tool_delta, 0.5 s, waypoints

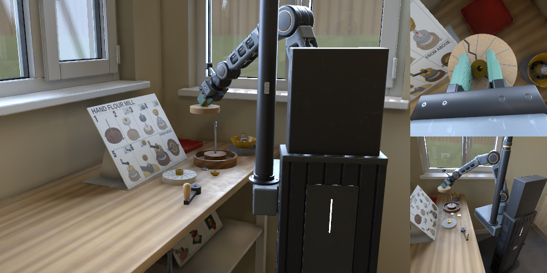R -2 250 1738, -47 68 57, 77 0 64, 26. Base. Camera 1274, 0 22 97, 100 0 0

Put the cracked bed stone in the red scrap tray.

R558516683498501502488
